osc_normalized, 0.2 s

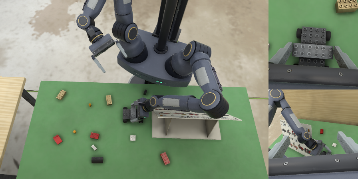R 317 -151 438, 48 81 -34, 79 -56 -25, 110. L 381 -24 56, 20 -53 -82, -94 -35 0, 95. Base. Camera 769 94 1214, -42 -13 -90, -36 93 3

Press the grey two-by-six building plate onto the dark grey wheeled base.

[0.000, 0.000, 0.000, 0.000, 0.000, 0.000, -1.00, -0.002, 0.001, -0.009, 0.000, 0.000, 0.000, -0.54, 0.000, 0.000, 0.000]
